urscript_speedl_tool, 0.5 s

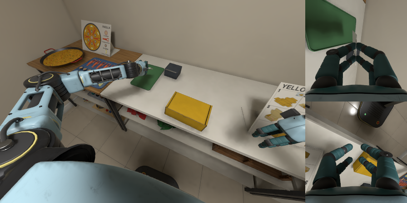R 395 369 118, -17 98 1, -98 -17 -10, 17, tips 19 -15 131, 19 18 131, -19 14 131, -19 -17 131. L -56 396 606, 22 48 85, 12 -88 46, 0, tips 19 5 129, 19 -5 130, -19 -5 130, -19 5 130. Base. Head 20 52. Camera 585, 0 78 62, 100 0 0

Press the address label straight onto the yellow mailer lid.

speedl(in_tool([-0.142, 0.011, 0.046, 0.10, 0.07, -0.69]), a=5) # right
rq_move(250) # right
set_thumb([0.000, 0.015, 0.000]) # right
set_index([0.000, -0.006, 0.000]) # right
set_middle([0.000, -0.013, 0.000]) # right
set_ring([0.000, 0.011, 0.000]) # right
speedl(in_tool([-0.194, -0.055, -0.106, 0.03, -0.13, 0.08]), a=5) # left
rq_move(255) # left
set_thumb([0.000, 0.000, 0.000]) # left
set_index([0.000, 0.000, 0.000]) # left
set_middle([0.000, 0.000, 0.000]) # left
set_ring([0.000, 0.000, 0.000]) # left
set_base([0.000, 0.000, 0.000])
set_head([0.00, 0.00])
